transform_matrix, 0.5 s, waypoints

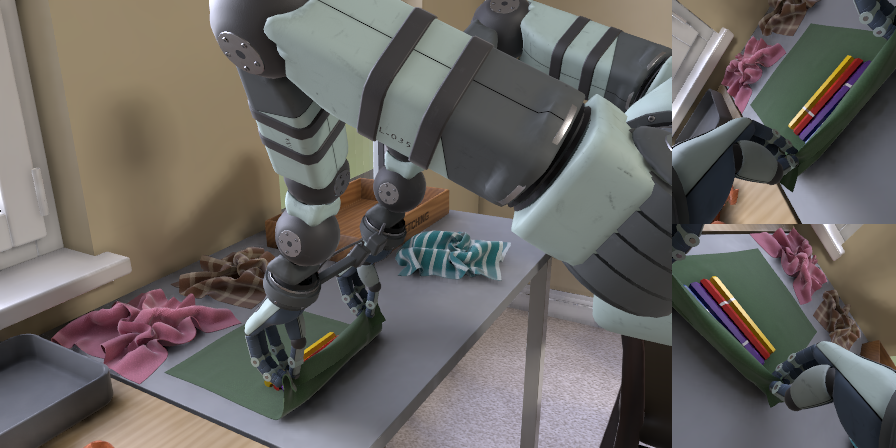R 468 -48 793, -25 -1 -97, 97 1 -25, 0, tips 13 36 102, 19 46 104, 4 44 104, -10 41 102. L 462 138 794, -26 0 -97, -97 0 26, 0, tips 14 -38 102, 20 -47 105, 4 -44 103, -10 -42 102. Base. Camera 13 657 1223, 55 -77 -33, -82 -57 -4
right matrix: -0.009 0.969 -0.249 0.468 1.000 0.007 -0.007 -0.048 -0.005 -0.249 -0.969 0.793; gripper: 0.000; thumb: 0.013 0.036 0.102; index: 0.019 0.046 0.104; middle: 0.004 0.044 0.104; ring: -0.010 0.041 0.102
left matrix: -0.002 -0.967 -0.255 0.462 -1.000 0.001 0.004 0.138 -0.004 0.255 -0.967 0.794; gripper: 0.000; thumb: 0.014 -0.038 0.102; index: 0.020 -0.047 0.105; middle: 0.004 -0.044 0.103; ring: -0.010 -0.042 0.102
base: 0.000 0.000 0.000

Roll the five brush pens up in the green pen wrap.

right matrix: -0.008 0.926 -0.376 0.491 1.000 0.006 -0.006 -0.049 -0.003 -0.376 -0.926 0.795; thumb: 0.015 0.052 0.094; index: 0.017 0.034 0.099; middle: 0.003 0.041 0.102
left matrix: -0.003 -0.923 -0.384 0.485 -1.000 0.000 0.008 0.138 -0.007 0.384 -0.923 0.796; thumb: 0.017 -0.059 0.090; index: 0.017 -0.031 0.098; middle: 0.004 -0.040 0.101
